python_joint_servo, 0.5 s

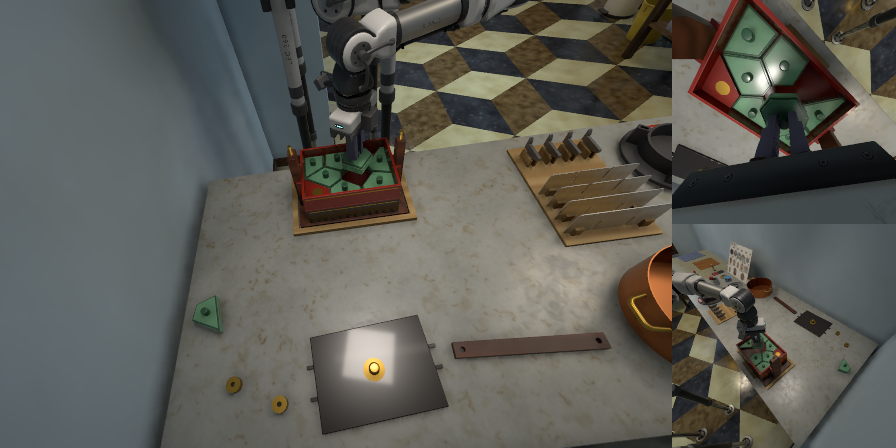R joints -67 96 86 136 83 88 57, 574 -8 158, 0 0 -100, -81 59 0, 14. Torso joints 666. Base. Camera 1078 -57 623, -56 -2 -83, 9 99 -9
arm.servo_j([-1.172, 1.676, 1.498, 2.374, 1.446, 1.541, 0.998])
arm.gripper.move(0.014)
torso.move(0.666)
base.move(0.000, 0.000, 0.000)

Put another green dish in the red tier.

arm.servo_j([-1.162, 1.643, 1.587, 2.377, 1.533, 1.503, 0.989])
arm.gripper.move(0.000)
